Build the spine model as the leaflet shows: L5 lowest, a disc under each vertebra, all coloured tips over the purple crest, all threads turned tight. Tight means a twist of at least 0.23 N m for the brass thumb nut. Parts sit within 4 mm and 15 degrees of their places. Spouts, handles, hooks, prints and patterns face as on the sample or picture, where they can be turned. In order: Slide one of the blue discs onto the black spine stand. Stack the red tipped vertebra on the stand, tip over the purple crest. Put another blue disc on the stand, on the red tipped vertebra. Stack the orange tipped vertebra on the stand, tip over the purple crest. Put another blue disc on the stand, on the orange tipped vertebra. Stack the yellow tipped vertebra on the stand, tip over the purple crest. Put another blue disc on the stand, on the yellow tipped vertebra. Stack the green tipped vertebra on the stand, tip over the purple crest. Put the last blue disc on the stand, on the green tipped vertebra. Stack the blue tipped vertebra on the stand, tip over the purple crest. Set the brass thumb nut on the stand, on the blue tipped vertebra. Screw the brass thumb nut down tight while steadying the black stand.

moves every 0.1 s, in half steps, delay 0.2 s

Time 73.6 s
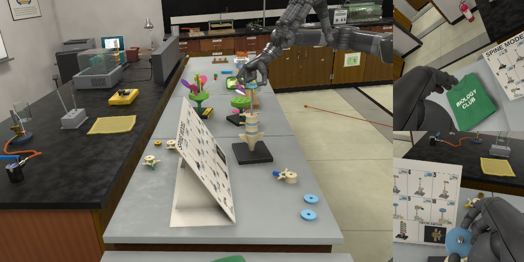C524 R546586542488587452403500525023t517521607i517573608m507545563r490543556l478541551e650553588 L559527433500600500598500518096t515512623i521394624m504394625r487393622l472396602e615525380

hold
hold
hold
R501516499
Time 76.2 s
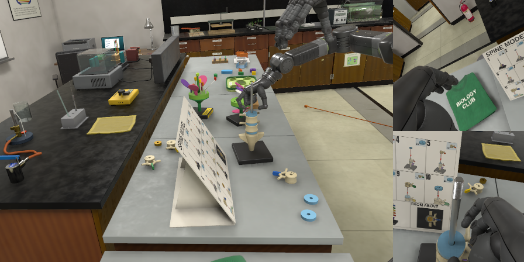C524 R548608548488587452403500525032t516515608i516579609m507544567r490542559l478541553e652553589 L559527432500600500598500518096t515512623i521394624m504394625r487393622l472396602e615525380

R531544575500510500500m500499505r500499505l500500503e531492507
R528550562500510500500r500501503l500500502e524498505
R520540542500508500500r500500502l500500502
R515526527500506500500m500500501
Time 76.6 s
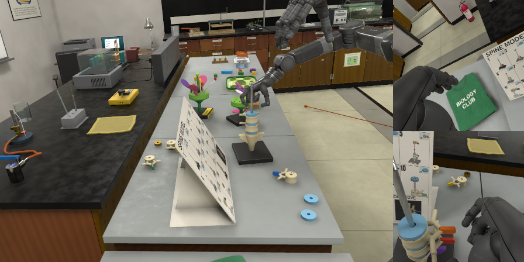C524 R554615564485587453405500531032t516514608i516579609m507544573r490540565l478540558e658550590 L559527433500600500598500518096t515512623i521394624m504394625r487393622l472396602e615525380

R508514512r500500501
hold
hold
hold
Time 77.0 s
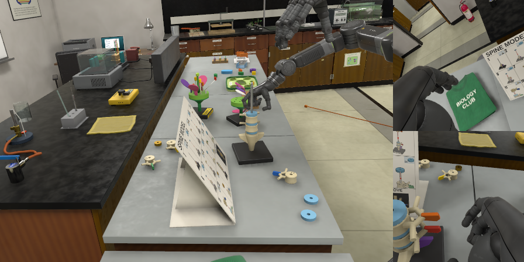C524 R555619568483587453406500534032t516514608i516579609m507544574r490540566l478539559e659550590 L559527432500600500598500518096t515512623i521394624m504394625r487393622l472396602e615525380

B502498501
B506491505
B513482512
B520472518
L490502507499500499500 B526463523
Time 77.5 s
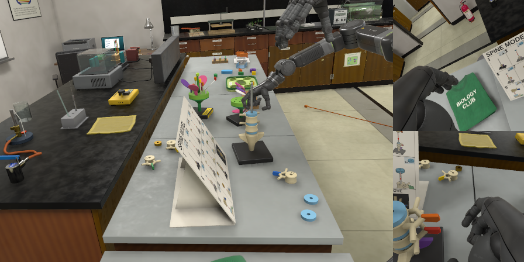C524 R551618568484587453405500532032t516514608i516579609m507544574r490540566l478539559e654550593 L558527432499600501598500520096t515512623i521394624m504394625r487393622l472396602e613525383

B531457527
B535452530
B537449532
B538448533
